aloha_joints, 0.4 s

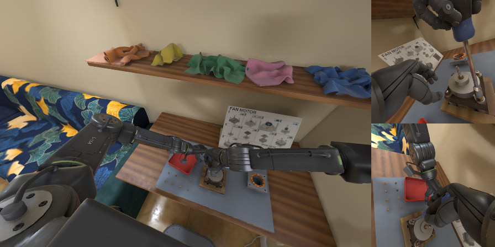R joints 91 29 -115 123 44 -51 75, 400 12 245, -11 2 -99, 77 64 -7, 19, tips 12 23 104, 20 52 105, 5 57 105, -8 36 46, -18 35 43. L joints 68 39 -114 92 45 5 43, 479 36 138, -3 -45 -89, -64 70 -33, 26, tips 12 -20 104, 20 -59 106, 5 -58 105, -8 -34 55, -18 -33 50. Torso joints 843. Base. Camera 130 27 755, 66 23 -71, 33 -94 0
[1.189, 0.686, -1.981, 1.600, 0.779, 0.087, 0.756, 0.32, 0.012, -0.020, 0.104, 0.020, -0.059, 0.106, 0.005, -0.058, 0.105, -0.008, -0.034, 0.055, -0.018, -0.033, 0.050, 1.593, 0.505, -2.008, 2.148, 0.774, -0.885, 1.314, 0.24, 0.012, 0.023, 0.104, 0.020, 0.052, 0.105, 0.005, 0.057, 0.105, -0.008, 0.036, 0.046, -0.018, 0.035, 0.043, 0.843, 0.000, 0.000, 0.000]

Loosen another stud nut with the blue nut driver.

[1.196, 0.688, -1.983, 1.607, 0.780, 0.083, 0.758, 0.32, 0.012, -0.020, 0.104, 0.020, -0.059, 0.105, 0.005, -0.059, 0.105, -0.008, -0.034, 0.056, -0.018, -0.033, 0.049, 1.777, 0.443, -2.202, 1.951, 1.678, -0.417, -0.024, 0.06, 0.012, 0.031, 0.102, 0.020, 0.051, 0.105, 0.005, 0.050, 0.103, -0.009, 0.035, 0.047, -0.018, 0.035, 0.043, 0.840, 0.000, 0.000, 0.000]
